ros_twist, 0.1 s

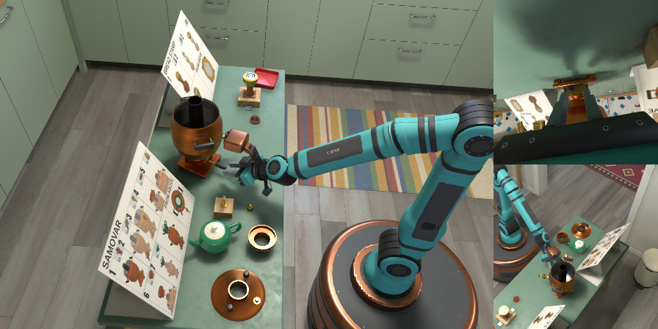R 676 -144 56, 79 -36 -50, 38 92 -6, 28. Base. Camera 550 828 1194, 5 -66 -75, -99 -11 4

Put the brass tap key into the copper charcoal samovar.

twist: {linear: {x: 0.003, y: 0.075, z: 0.050}, angular: {x: 0.14, y: 0.20, z: 0.13}}
gripper: {position: 0.028}
cmd_vel: {linear: {x: 0.000, y: 0.000}, angular: {z: 0.00}}
